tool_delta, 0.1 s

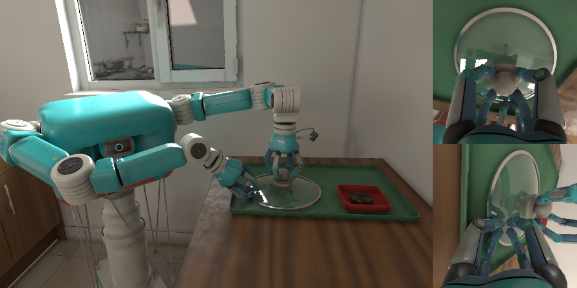R 87 407 761, 72 67 18, 60 -45 -66, 13, tips 0 -13 123, 13 0 123, 0 13 123, -13 0 123. L 177 376 789, 0 100 1, 81 1 -58, 47, tips 0 30 123, 30 0 123, 0 -30 123, -30 0 123. Base. Camera 433, -1 33 94, 100 4 0

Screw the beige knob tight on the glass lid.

R497499502500499500501t500500500i500500500m500500500r486500504 L500500500500500440499t500500500i500500500m500501500r500500500 B500500500
